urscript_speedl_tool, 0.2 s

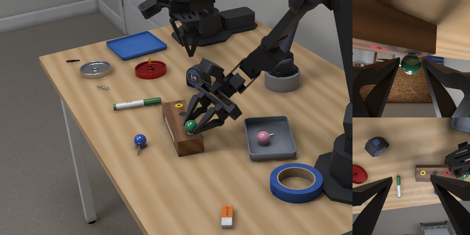R -25 609 1404, -4 100 2, 26 3 -97, 66. L -23 731 1214, -76 49 -43, 51 4 -86, 39. Camera 1516, -4 50 86, 100 8 0

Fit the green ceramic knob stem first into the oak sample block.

speedl(in_tool([0.000, 0.000, 0.000, 0.00, 0.00, 0.00]), a=5) # right
rq_move(0) # right
speedl(in_tool([0.002, 0.002, 0.000, -0.01, 0.01, 0.01]), a=5) # left
rq_move(38) # left
